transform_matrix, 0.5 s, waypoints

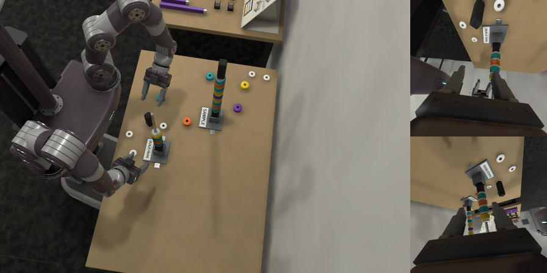R 323 -45 223, 8 70 -71, -99 12 0, 60. L 256 203 244, 0 -71 -70, 100 1 0, 60. Base. Camera 682 -371 1568, -12 36 -93, 92 40 4
right matrix: -0.090 -0.992 0.084 0.323 -0.704 0.123 0.699 -0.045 -0.704 0.004 -0.710 0.223; gripper: 0.060
left matrix: -0.011 1.000 0.005 0.256 0.701 0.011 -0.713 0.203 -0.713 -0.005 -0.701 0.244; gripper: 0.060
base: 0.000 0.000 0.000

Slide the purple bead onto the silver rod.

right matrix: -0.090 -0.992 0.084 0.323 -0.704 0.123 0.699 -0.047 -0.705 0.004 -0.710 0.223
left matrix: -0.011 1.000 0.004 0.256 0.701 0.010 -0.713 0.201 -0.713 -0.005 -0.701 0.244
base: -0.016 0.042 -0.069
